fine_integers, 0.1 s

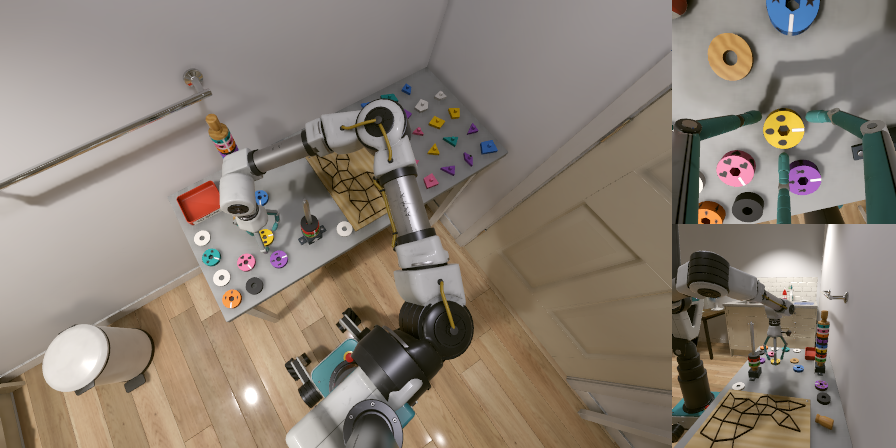R 551 -74 779, 0 0 -100, -82 -57 0, 66, tips 0 -39 200, 34 20 200, -34 20 200. Camera 163 -42 1722, 27 -23 -93, -64 -77 0
55130,-7350,77915,-27861,14491,92,6569,0,-3949,19953,3358,1951,19967,-3420,1957,19973

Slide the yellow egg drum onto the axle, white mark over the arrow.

55133,-7356,77585,-27849,14492,82,6672,0,-3950,19960,3449,1961,19955,-3497,1989,19984
